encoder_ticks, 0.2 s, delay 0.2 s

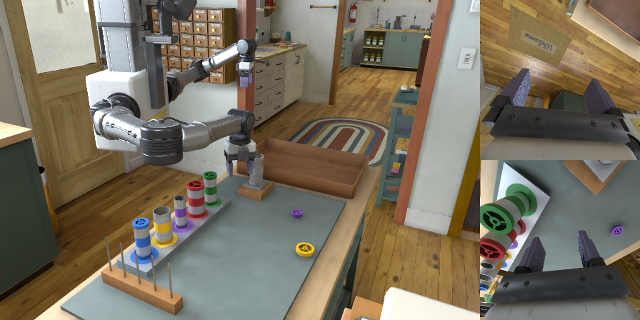R joints 97 44 -98 116 -86 85 -48, 462 -176 987, -1 0 -100, 87 49 -1, 58. L joints -7 89 35 113 100 -115 24, 345 517 1136, 0 0 -100, 0 -100 0, 94. Torso joints 458. Base. Camera 698 -1266 1513, -19 90 -40, 98 21 0
3149,2550,936,3363,1065,3017,1497,58,1966,3060,2441,3328,3187,734,2325,94,458,0,0,2048

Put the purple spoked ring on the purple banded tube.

3097,2465,936,3127,1042,2995,1349,55,1966,3060,2441,3328,3187,734,2325,94,458,0,0,2048
